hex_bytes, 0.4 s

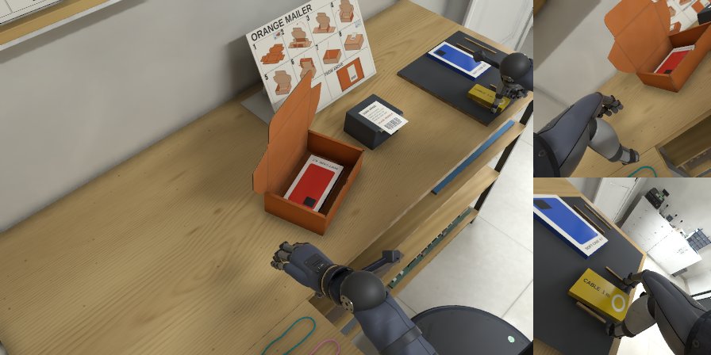R 695 974 1120, 1 100 2, 68 -2 73, 72, tips 15 3 125, 24 90 126, 6 90 125, -10 40 66, -21 40 60. L 72 890 497, -15 97 20, 60 25 -76, 84, tips 15 3 124, 21 -96 125, 4 -96 125, -13 -97 122, -28 -96 107. Base. Camera 1855, 0 76 65, 100 0 0

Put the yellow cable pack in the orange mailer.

80180680080080080056A8007BA7F08017F28018007E18098028008137FE7F380D8008008008008008001ED800800800800800800800800800800800800800800800800800800
